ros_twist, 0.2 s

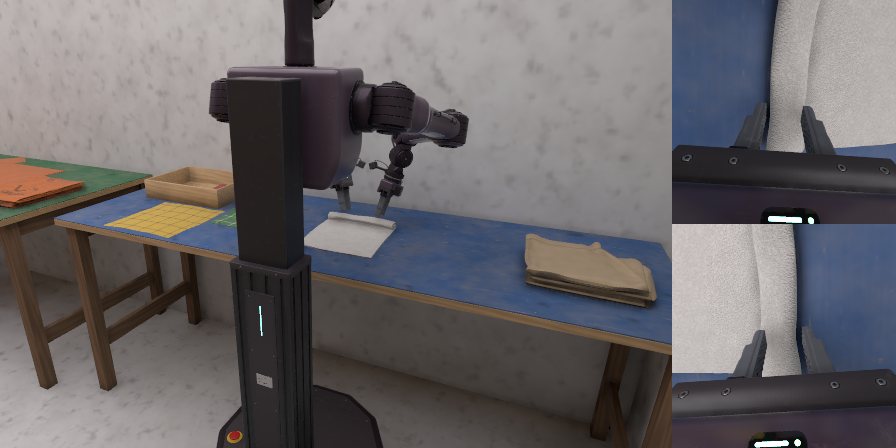R 516 -65 53, -19 26 -95, 98 0 -19, 38. L 517 70 54, -19 -26 -95, -98 0 19, 37. Base. Camera -960 -540 576, 86 38 -35, 40 -92 0

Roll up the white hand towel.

right_twist: {linear: {x: 0.014, y: -0.001, z: -0.046}, angular: {x: 0.05, y: 0.42, z: 0.00}}
right_gripper: {position: 0.038}
left_twist: {linear: {x: 0.018, y: 0.000, z: -0.048}, angular: {x: -0.01, y: 0.41, z: 0.04}}
left_gripper: {position: 0.037}
cmd_vel: {linear: {x: 0.000, y: 0.000}, angular: {z: 0.00}}
